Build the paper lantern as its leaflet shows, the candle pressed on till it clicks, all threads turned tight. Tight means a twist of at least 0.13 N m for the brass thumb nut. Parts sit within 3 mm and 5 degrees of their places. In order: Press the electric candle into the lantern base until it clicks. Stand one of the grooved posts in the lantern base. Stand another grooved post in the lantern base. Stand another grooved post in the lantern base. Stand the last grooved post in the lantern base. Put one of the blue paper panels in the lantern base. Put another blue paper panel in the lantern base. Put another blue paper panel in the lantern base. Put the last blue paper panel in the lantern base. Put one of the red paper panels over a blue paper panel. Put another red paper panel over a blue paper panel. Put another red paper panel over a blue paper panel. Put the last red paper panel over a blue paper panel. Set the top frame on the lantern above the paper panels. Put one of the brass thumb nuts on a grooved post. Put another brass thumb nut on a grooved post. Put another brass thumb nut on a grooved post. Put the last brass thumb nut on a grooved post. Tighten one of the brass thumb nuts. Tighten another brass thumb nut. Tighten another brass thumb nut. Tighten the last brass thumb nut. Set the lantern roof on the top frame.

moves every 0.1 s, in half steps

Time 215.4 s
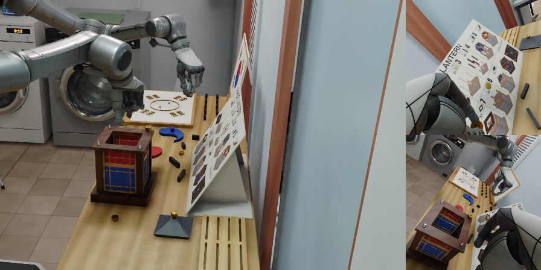C524 R456631568500600500525500597026t515521622i517580623m507547580r489543571e392576479 L495649676501600501431500573003t516463634i517437635m507451568r489454560e402618732

L416502430498534502500t505461480
L416500428500534502500t505461480
L418502428498532502500t505461480
L416502428498532502500t505461480
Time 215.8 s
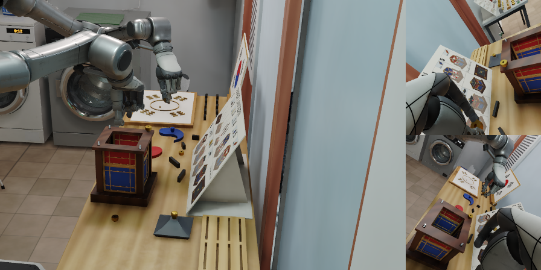C524 R456631568500600500525500597026t515521622i517580623m507547580r489543571e392576479 L475649658501600501454500589003t516463634i517437635m507451568r489454560e398621732

L418502428498534502500t505461480
L416502428498534502500t505461480
L418500428500534502500t505461480
L416502428500534502500t505461480
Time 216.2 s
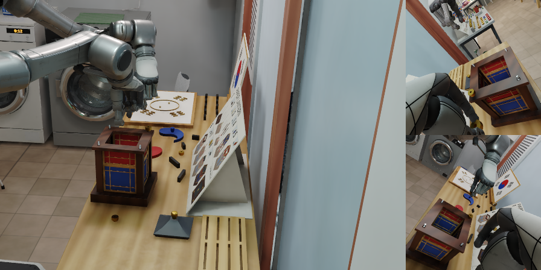C524 R456631568500600500525500597026t515521622i517580623m507547580r489543571e392576479 L458649642501600501478499597003t516463634i517437635m507451568r489454560e398623730

L416502426498532502500t505461480
L418500428498532502500t505461480
L418500430500534502500t505461480e516518459
L425504436500530502500t505461480
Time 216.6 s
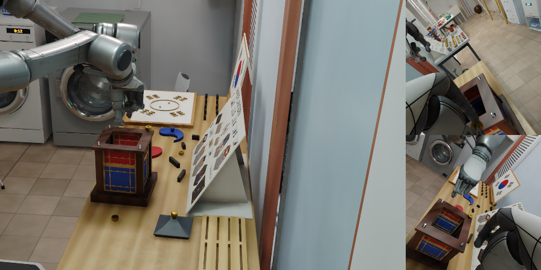C524 R456631567500600500525500597026t515521622i517580623m507547580r489543571e392576479 L441649627500600501502499600003t516463634i517437635m507451568r489454560e401626723

L452516458498518502500t505461480
L479526483498508500500t505461480
L492520496t505461480
Lt505461480
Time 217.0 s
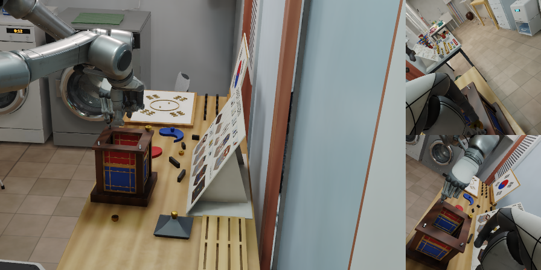C524 R456631568500600500525500597026t515521622i517580623m507547580r489543571e392576479 L436653623500600500508500600003t516463634i517437635m507451568r489454560e401629720

L498502500t505461480
Lt505461480
Lt505461480
L498508500t505461480
L500516500t505461480
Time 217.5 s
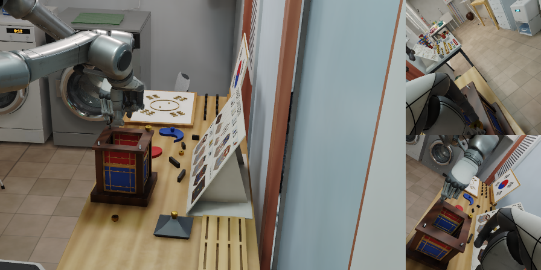C524 R456631567500600500526500597026t515521622i517580623m507547580r489543571e392576479 L436653622500600500508500600003t516463634i517437635m507451568r489454560e401630720

L500518500t505461480
L498516502t505461480
L498514502t505461480
L498512500t505461480
